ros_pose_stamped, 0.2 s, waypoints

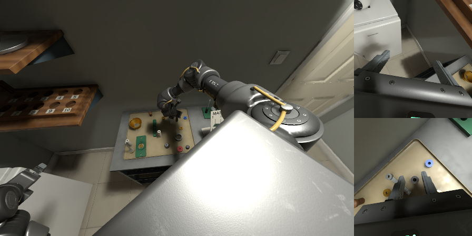R 536 -412 89, 23 -50 -84, -90 -44 1, 42. L 512 323 338, 69 21 -69, 29 -96 0, 110. Base. Head -41 54. Camera 106 -48 810, 45 -38 -81, -65 -76 0
right_pose: {position: {x: 0.5355, y: -0.4124, z: 0.0886}, orientation: {x: 0.812, y: -0.508, z: 0.241, w: 0.154}}
right_gripper: {position: 0.0419}
left_pose: {position: {x: 0.5124, y: 0.3235, z: 0.3377}, orientation: {x: -0.910, y: -0.136, z: -0.386, w: 0.060}}
left_gripper: {position: 0.1100}
base: {forward: 0.0000, left: 0.0000, turn_left: 0.000}
head: {pan: -0.708, tilt: 0.939}

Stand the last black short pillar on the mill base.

right_pose: {position: {x: 0.5349, y: -0.4133, z: 0.0814}, orientation: {x: 0.812, y: -0.510, z: 0.241, w: 0.150}}
left_pose: {position: {x: 0.5123, y: 0.3234, z: 0.3377}, orientation: {x: -0.910, y: -0.136, z: -0.386, w: 0.060}}
